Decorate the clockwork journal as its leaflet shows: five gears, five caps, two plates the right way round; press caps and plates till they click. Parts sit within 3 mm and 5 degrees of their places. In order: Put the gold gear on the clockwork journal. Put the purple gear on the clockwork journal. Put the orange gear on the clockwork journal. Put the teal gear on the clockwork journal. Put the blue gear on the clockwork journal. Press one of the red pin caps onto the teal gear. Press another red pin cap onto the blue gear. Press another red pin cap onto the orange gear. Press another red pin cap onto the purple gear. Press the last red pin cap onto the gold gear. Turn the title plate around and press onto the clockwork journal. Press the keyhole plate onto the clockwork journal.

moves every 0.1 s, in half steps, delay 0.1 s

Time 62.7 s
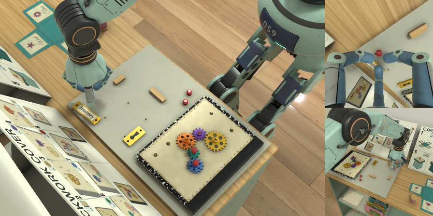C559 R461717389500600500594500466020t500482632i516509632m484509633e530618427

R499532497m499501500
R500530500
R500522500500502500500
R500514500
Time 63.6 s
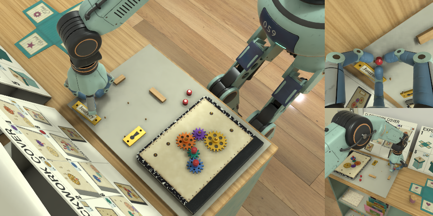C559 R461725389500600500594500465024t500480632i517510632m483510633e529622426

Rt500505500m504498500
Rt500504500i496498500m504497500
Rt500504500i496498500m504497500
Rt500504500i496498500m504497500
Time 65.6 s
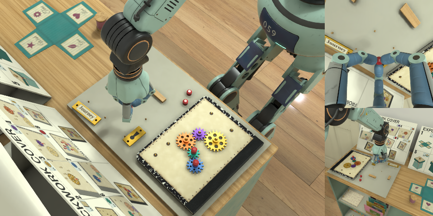C559 R491712374500600500580500440009t500488631i511506631m489506632e547600420

R590502454500524500500
R587500455499522497500
R576502461499518497500
R565504467500514500500
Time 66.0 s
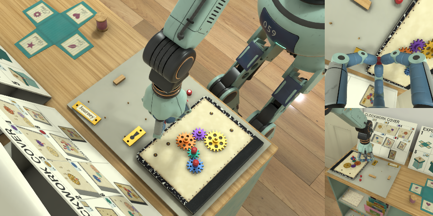C559 R510712364500600500569500427009t500488631i511506631m489506632e556595416

R549510473500508500500
R531514483499504497500
R517512492
hold
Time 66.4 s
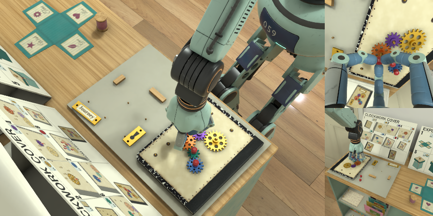C559 R519714359500600500564500423009t500488631i511506631m489506632e559595413

R500500500500500500500
hold
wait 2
R500504500
R499508502
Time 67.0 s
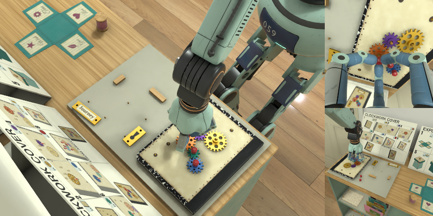C559 R520715359500600500564500423009t500488631i511506631m489506632e559596413

R499510502
R500510500
R500510500m508494494
R500512500
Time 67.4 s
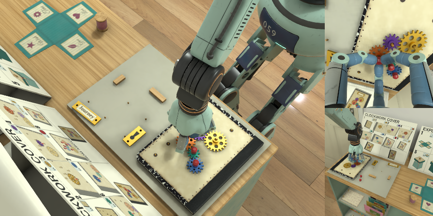C559 R520717359500600500564500423009t500488631i511506631m489506632e558597413

R500512500
R500512500
R500512500
R500514500
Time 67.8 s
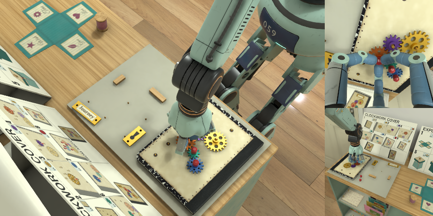C559 R520718359500600500564500423009t500488631i511506631m489506632e558598412

R500514500
hold
hold
R499504502t500504498i493496497m507496496
R499494502t500501499i498499499m503498499
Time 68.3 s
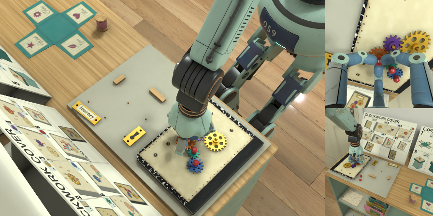C559 R519719359500600500564500423009t500488631i511506631m489506632e557598412

R500482500t500499500i501500500m499500500
R500474504t500497500i502501499m498501499
R502472520500496500500
R506476542500488500500t500497501i502502501m497502501
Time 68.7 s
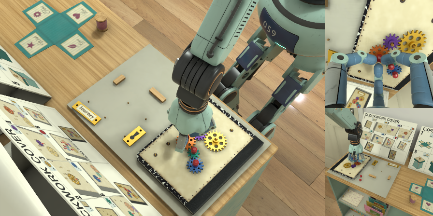C559 R520714361500600500565500424012t500485631i512507630m488506631e559594415

R508486562500478500500t500498501i502501502m497502501
R509494580500472500500t500498501i502501502m498502501
R510498587502468501500
R511500585502466501500i501501501
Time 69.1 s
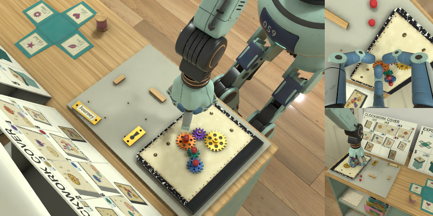C559 R521712377500600499579500438017t500483632i514508632m485508632e561586423

R511504581503468499500
R507508573503474499500
R504514556500482500500
R504520537500488500500
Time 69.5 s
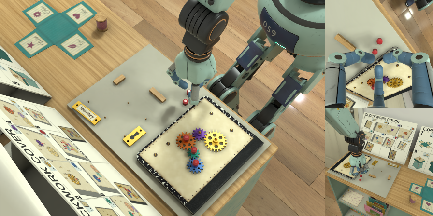C559 R523714393500600499589500455018t500483632i515508633m485508632e562582430

R503514519
hold
hold
R499514502
